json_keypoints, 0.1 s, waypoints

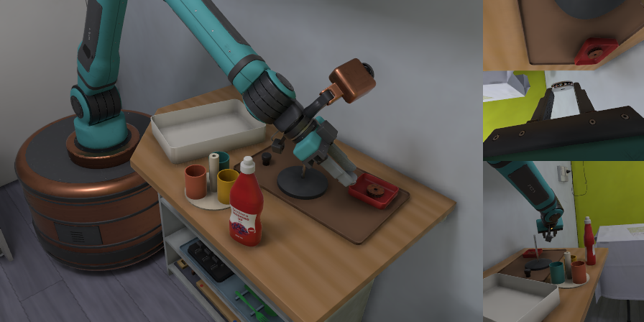R 991 154 793, 68 39 -61, -50 87 0, 38. Camera 1363 -460 1287, -62 54 -57, 65 76 2
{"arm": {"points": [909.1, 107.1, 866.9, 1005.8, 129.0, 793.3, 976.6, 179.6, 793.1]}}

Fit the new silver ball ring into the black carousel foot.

{"arm": {"points": [854.0, 113.4, 910.5, 949.4, 137.5, 836.8, 922.6, 183.8, 836.7]}}
